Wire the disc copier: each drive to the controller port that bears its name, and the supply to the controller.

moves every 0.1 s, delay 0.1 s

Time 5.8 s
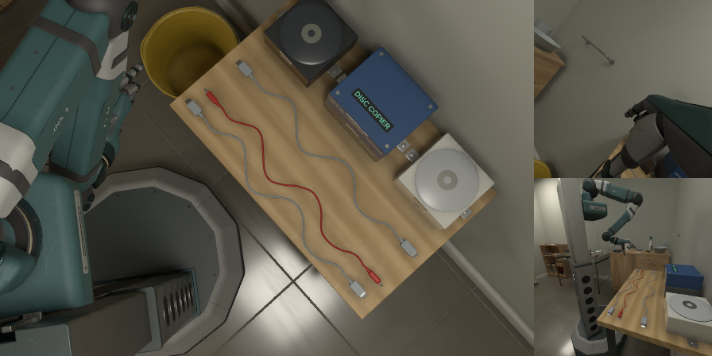C585 R440805317517588544540453579072t515488623i516605624m506544574e449708326

hold
hold
hold
R511494493498504498500t500510501i499490501
R524487485496508495500t500512501i499489501
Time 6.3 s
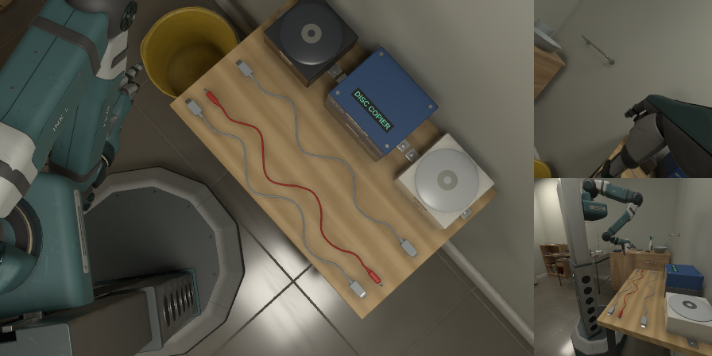C585 R440805317517588544540453579072t515488623i516605624m506544574e449708326

R537481479494512493500t500514501i500487501
R544478477493514491500t500512500i500487500
R551479486493513491500t500513500i500487500
R556482497494512493500t500513500i500488500
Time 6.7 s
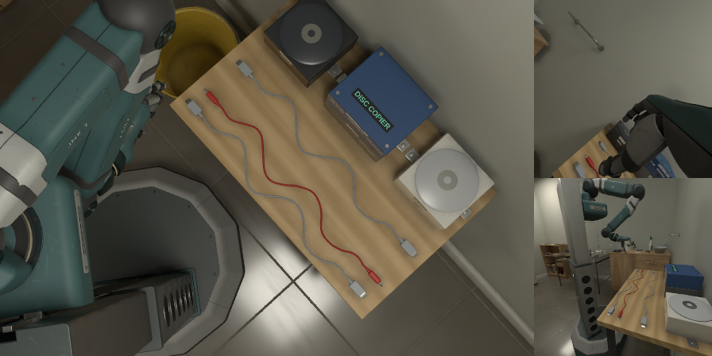C585 R454797309532589533548455575049t515503624i515590625m506544574e465701318

R559483499493511494500t500512500i500488500
R559483494492511495500t500511500i500488500
R557482485492511495500t500509500i500490500
R555480479492510495500t500508500i500495500
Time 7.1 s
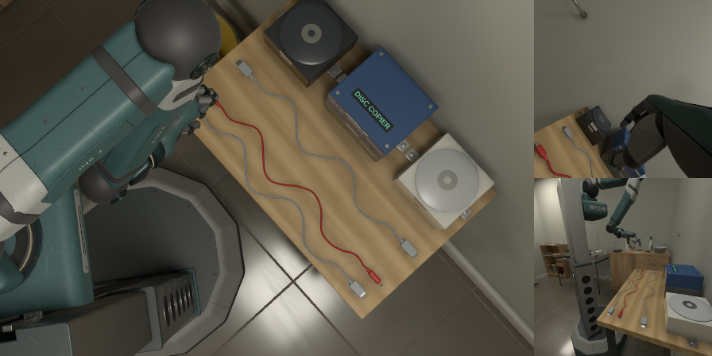C585 R479790307544588518556458571026t515517624i515574625m506544574e479680305

R551480473491510495500t500502499i500495499
R549479468490510496500t502517495i503480494m500500498
R545479463490509496500t500505499i500494499m500500499
R542477460489508496500t501519495i502484495m500500498
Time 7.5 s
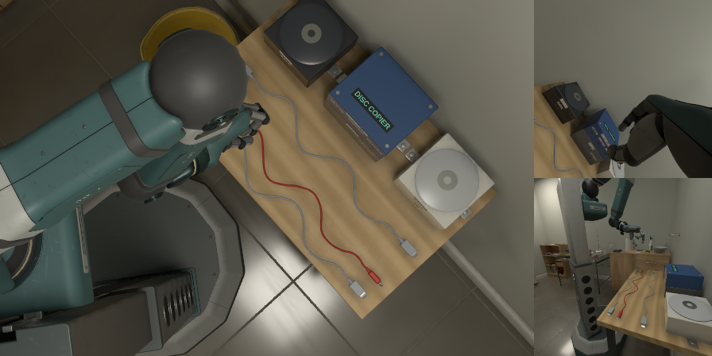C585 R501782296551586500563463568012t516526623i516564624m506544574e486663288

R539476457488508497500t499499501i499504502m500500501
R536475455488507497500t499492503i498510503
R532474454487506498500i498514504
R528473452486505498500t500492502m500500501
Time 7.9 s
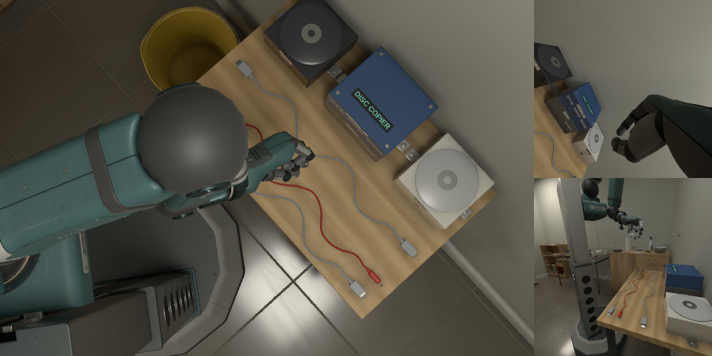C585 R518771278554582480569471566003t515533623i516559624m506544573e486648270

R525471451485504499500
R524470452485504500500
R531471456486502500500
R539474462487501500500
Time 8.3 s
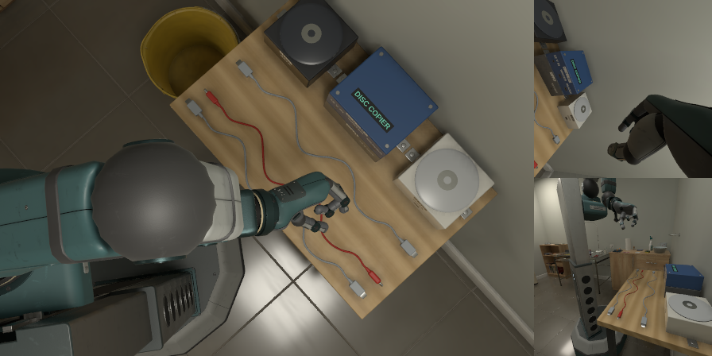C585 R529759257553574460573484566015t515526625i515568626m506544574e478634256

R542477467488500501500
R538480472490500501500
R529484478492500501500
R521488484494500501500
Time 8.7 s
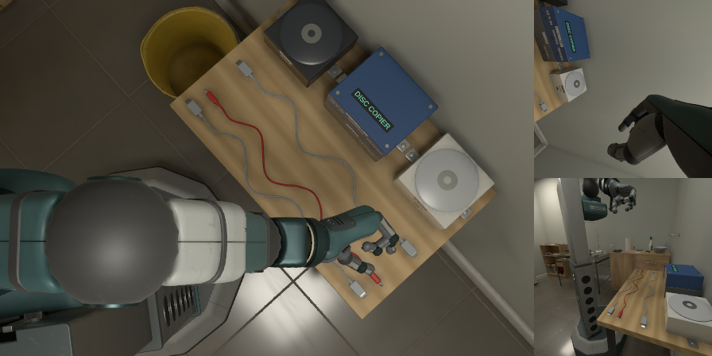C585 R546749243552567447574496568015t515526625i515568626m506544574e473628250

R511494492497500500500
hold
R500500500
hold
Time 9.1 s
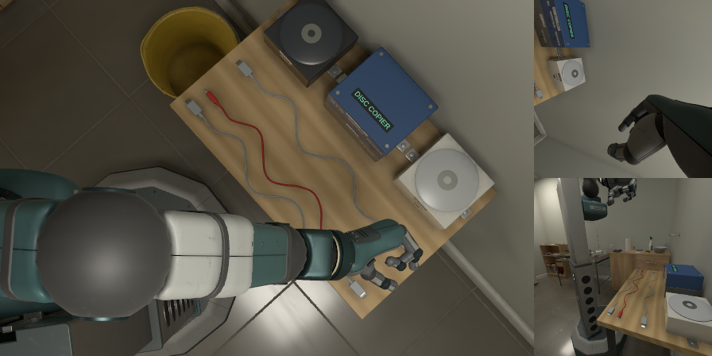C585 R551746238552564444573500568015t515526625i515568626m506544574e472627248

hold
R500502500
R500505500e500505500
R500509500e499509500
R500513500e499513500
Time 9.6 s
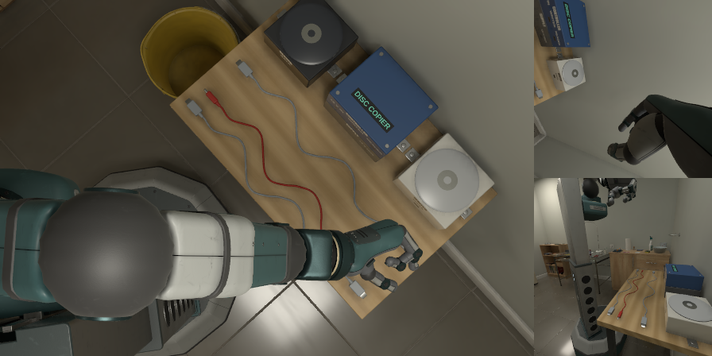C585 R551747238552564444573500568015t515526625i515568626m506544574e472628248

R500516500e499516500
R500519501e499519500
R500522501e500522500
R500525500e503524500
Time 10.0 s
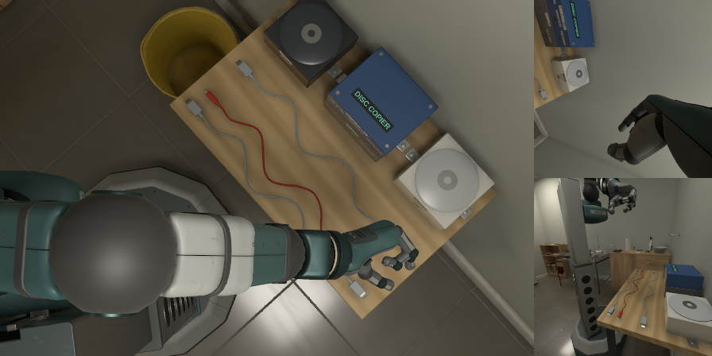C585 R551754238552564444573500568015t515526625i515568626m506544574e472635248

R500526500e504524500
R500524500e503523500
R500521500e500521500
R500520500e499520500
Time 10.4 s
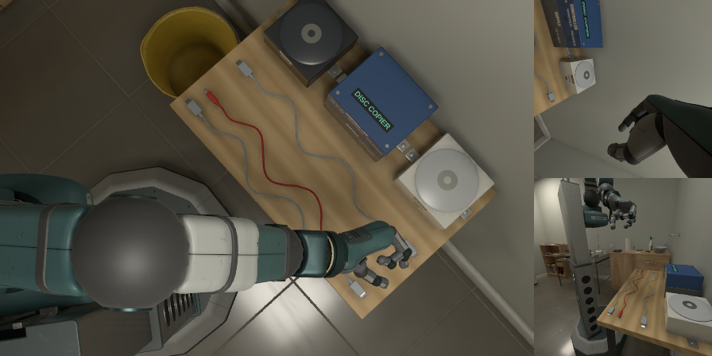C585 R551765238552564444573500568015t515526625i515568626m506544574e474645248

R500520500e499521500
R500521500e500521500
R500520500e499520500
R500521500e500521500
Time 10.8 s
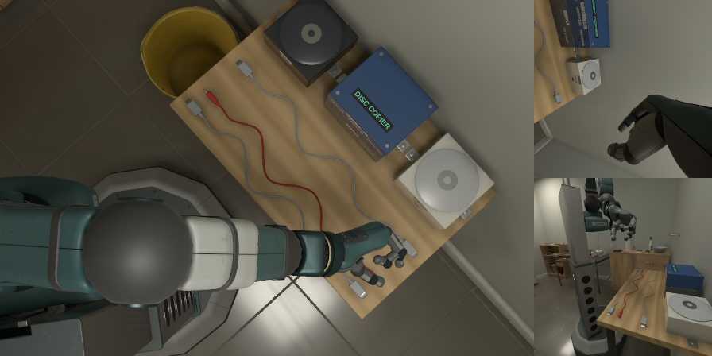C585 R551773238552564444573500568015t515526625i515568626m506544574e473654248

R500521500e500521500
R500521500e500521500
R500521500e500521500
R500520500e499520500
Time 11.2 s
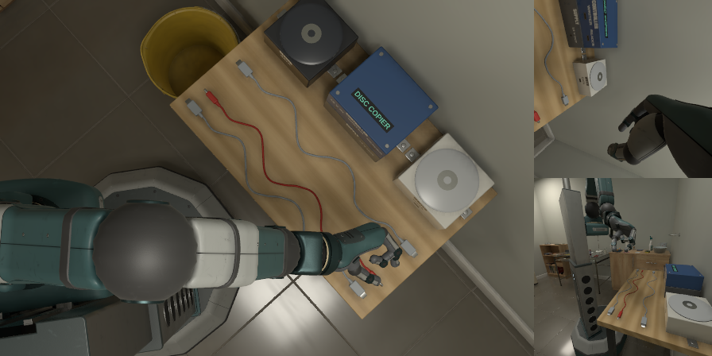C585 R551782238552564444573500568015t515526625i515568626m506544574e473663248

R500521501e500521500
R500521501e500521500
R500521500e500521500
R500520500e499520500
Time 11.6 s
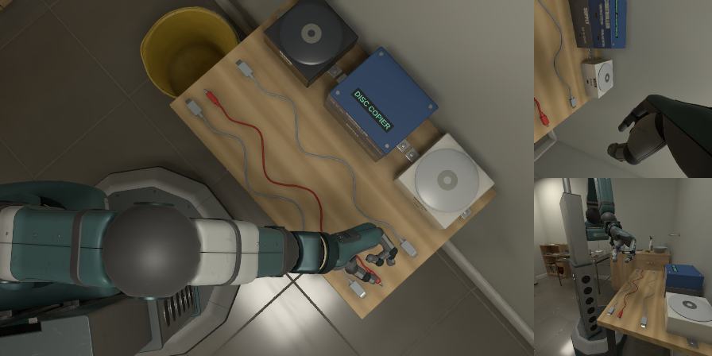C585 R551792238552564444573500568015t515526625i515568626m506544574e474672248

R499521500e500521500
R499521500e500521500
R500521500e500521500
R500520500e499520500
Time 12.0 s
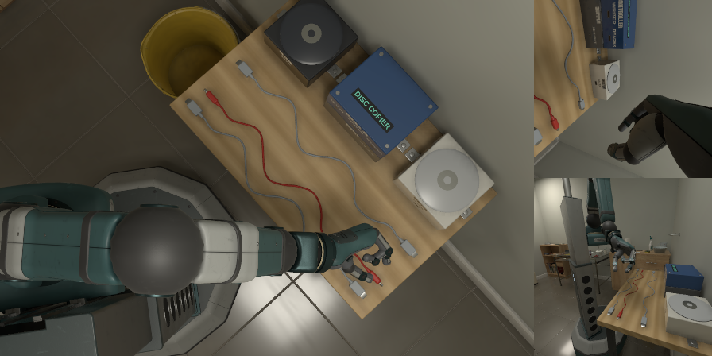C585 R551801238552564444573500568015t515526625i515568626m506544574e473681248

R500521500e500521500
R500521500e500521500
R500521500e500521500
R500520500e499521500
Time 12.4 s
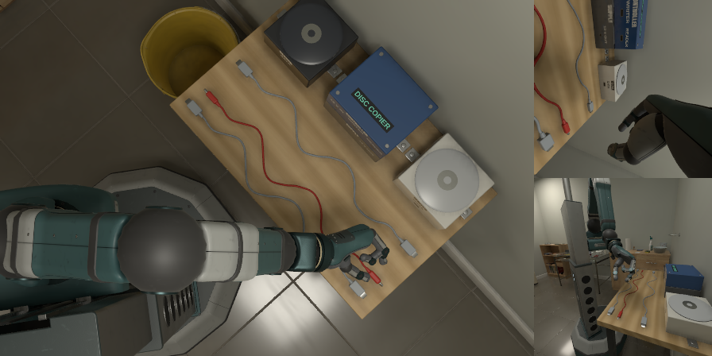C585 R551809238552564444573500568015t515526625i515568626m506544574e473690248

R500521500e499521500
R500522500e500522500
R500522500e500522500
R500522500e500522500
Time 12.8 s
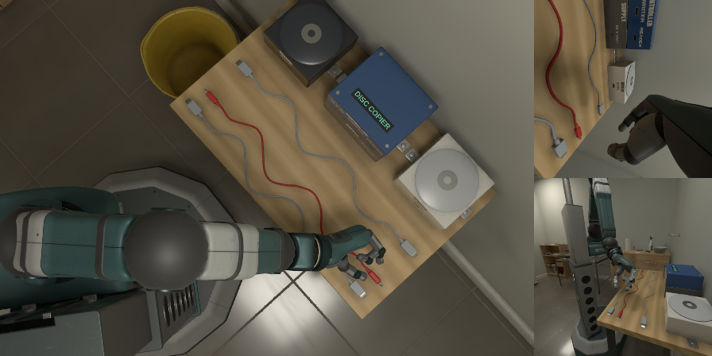C585 R551819238552564444573500568015t515526625i515568626m506544574e473699248

R500521500e500521500
R500520500e500520500
R500518501e499519500
R500516501e496517500
